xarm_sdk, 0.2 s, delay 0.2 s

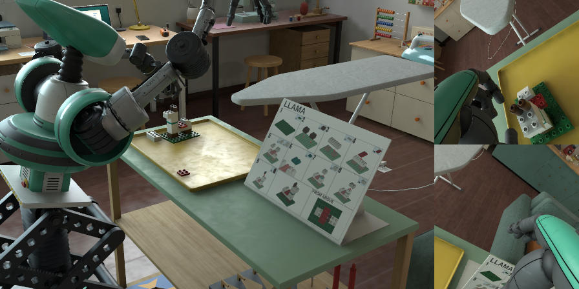R 600 -131 1264, -1 1 -100, 100 -9 -1, 96, tips 15 -12 123, 21 106 124, 4 106 125, -13 107 122, -28 104 102. L 539 272 912, 1 -1 -100, -99 -12 -1, 23, tips 16 -20 108, 16 -73 108, 7 -44 74, -10 -40 66, -21 -40 59. Base. Camera -352 -1435 1536, 50 77 -38, 84 -54 0
right.set_servo_cartesian([600.2, -130.9, 1264.2, -179.6, -0.3, 84.7])
right.set_gripper_position(850)
right.move_thumb(15.0, -12.0, 123.1)
right.move_index(21.1, 105.6, 124.2)
right.move_middle(4.0, 106.3, 125.3)
right.move_ring(-12.5, 106.7, 121.6)
right.move_little(-28.1, 104.4, 102.2)
left.set_servo_cartesian([538.7, 272.3, 912.2, -179.3, -0.7, -83.1])
left.set_gripper_position(204)
left.move_thumb(16.1, -20.4, 108.0)
left.move_index(16.4, -73.2, 107.9)
left.move_middle(6.5, -43.6, 73.8)
left.move_ring(-9.9, -40.0, 65.9)
left.move_little(-21.0, -39.6, 59.1)
base.move(0.0, 0.0, 0.0)

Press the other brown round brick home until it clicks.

right.set_servo_cartesian([599.7, -131.1, 1264.5, -179.7, -0.3, 84.7])
left.set_servo_cartesian([532.1, 286.1, 987.8, -179.3, -0.7, -83.1])
left.set_gripper_position(254)
left.move_thumb(16.1, -16.4, 107.0)
left.move_index(16.2, -77.1, 107.7)
left.move_middle(6.5, -43.7, 73.7)
left.move_ring(-9.9, -39.9, 65.8)
left.move_little(-20.7, -39.6, 59.3)
base.move(0.1, -0.1, 0.0)
